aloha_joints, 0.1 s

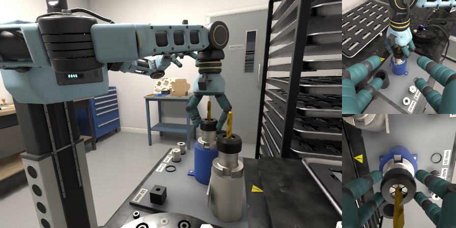R joints 85 2 -79 53 -101 96 53, 560 1 185, 0 0 -100, -100 4 0, 45, tips 18 -31 131, 19 30 131, -19 31 131, -19 -30 131. L joints 50 69 -27 125 101 -63 82, 468 149 367, 44 -70 -56, -85 -53 0, 49, tips 19 32 131, 19 -33 131, -19 -33 131, -19 32 131. Torso joints 787. Base. Camera 626 -464 325, -35 91 -24, 94 35 -4
[0.875, 1.199, -0.472, 2.183, 1.756, -1.098, 1.428, 0.44, 0.019, 0.032, 0.131, 0.019, -0.033, 0.131, -0.019, -0.033, 0.131, -0.019, 0.032, 0.131, 1.482, 0.032, -1.374, 0.933, -1.757, 1.673, 0.925, 0.40, 0.018, -0.031, 0.131, 0.019, 0.030, 0.131, -0.019, 0.031, 0.131, -0.019, -0.030, 0.131, 0.787, 0.000, 0.000, 0.000]

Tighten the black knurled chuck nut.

[0.875, 1.199, -0.472, 2.183, 1.756, -1.098, 1.428, 0.43, 0.019, 0.033, 0.131, 0.019, -0.033, 0.131, -0.019, -0.033, 0.131, -0.019, 0.032, 0.131, 1.496, 0.032, -1.402, 0.931, -1.731, 1.661, 0.242, 0.40, 0.018, -0.031, 0.131, 0.019, 0.030, 0.131, -0.019, 0.031, 0.131, -0.019, -0.030, 0.131, 0.787, 0.000, 0.000, 0.000]
